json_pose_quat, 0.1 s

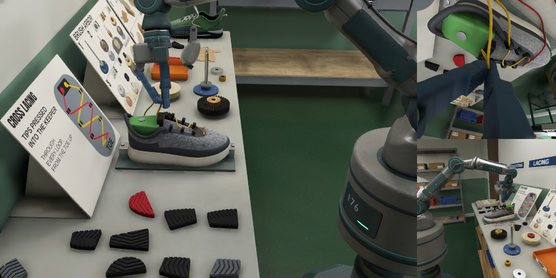R 637 -245 1015, 5 41 -91, -100 9 -1, 0. Base. Camera 849 650 1502, -29 -79 -54, -94 34 2
{"arm": {"position": [0.637, -0.245, 1.015], "rotation": [0.158, -0.659, 0.722, 0.139], "gripper": 0.000}, "base": [0.000, 0.000, 0.000]}

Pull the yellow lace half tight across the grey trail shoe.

{}
